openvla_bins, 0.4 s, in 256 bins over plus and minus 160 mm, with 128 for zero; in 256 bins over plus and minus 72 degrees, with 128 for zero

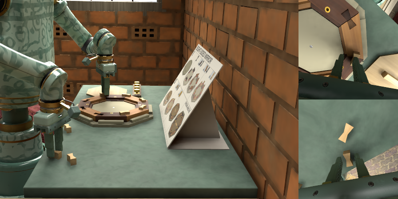R -269 143 1008, -2 95 30, -33 27 -90, 31. L -181 -35 1462, -2 95 30, -41 -28 87, 23. Base. Camera 1284, 2 -96 -29

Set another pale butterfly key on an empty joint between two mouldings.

128 128 128 128 128 128 71 127 141 132 128 128 128 52 128 128 128
